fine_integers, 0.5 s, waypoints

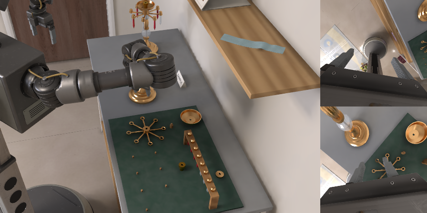R 495 -323 175, 33 7 -94, 20 -98 -1, 52. L 368 120 365, 0 0 -100, 0 -100 0, 110. Base. Camera -570 -1138 1312, 61 41 -68, 57 -82 1
49472,-32252,17518,-30442,-2996,-5209,5220,36756,12033,36451,31404,22,6,11000,0,0,0

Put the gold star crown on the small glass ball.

43024,-39230,8769,-31339,-2420,15,4920,36774,12031,36436,31409,20,4,11000,2,-5,4
